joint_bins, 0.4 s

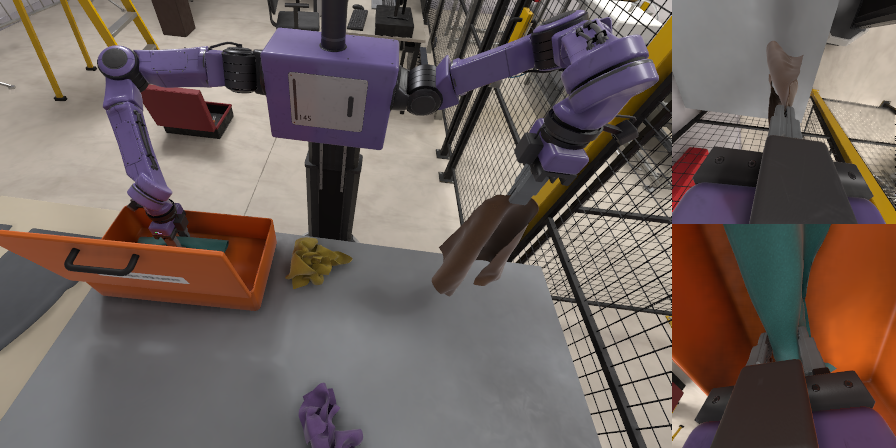R joints 109 79 43 112 -77 -74 -39, 412 -386 894, 0 0 -100, 100 5 0, 40. L joints 166 55 29 93 -12 -123 -29, 454 392 1279, -1 0 -100, -100 1 1, 2. Torso joints 837. Base. Camera 873 105 1657, -62 -5 -78, -14 99 4

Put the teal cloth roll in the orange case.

138 123 133 123 145 114 129 89 127 128 128 127 128 128 128 0 128 128 128 128
